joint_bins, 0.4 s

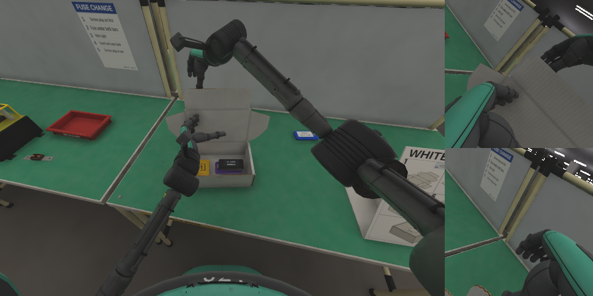R joints 68 6 -49 74 37 -64 32, 634 91 307, 16 28 -95, 91 34 25, 62, tips 15 9 124, 21 86 125, 4 86 125, -12 87 121, -27 88 109. L joints -2 10 -28 119 -41 -39 128, 516 46 217, 74 -64 -18, -66 -76 -1, 96, tips 15 12 123, 21 -105 124, 4 -106 125, -13 -107 122, -27 -101 104. Torso joints 324. Base. Head 0 46. Camera 103 0 578, 66 0 -75, 0 -100 0

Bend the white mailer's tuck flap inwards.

111 143 125 180 117 107 152 168 128 128 128 128 128 128 128 128 128 128 128 128 128 128 128 131 136 127 128 131 126 134 255 128 128 128 128 128 128 128 128 128 128 128 128 128 128 128 128 128 128 128 128 128
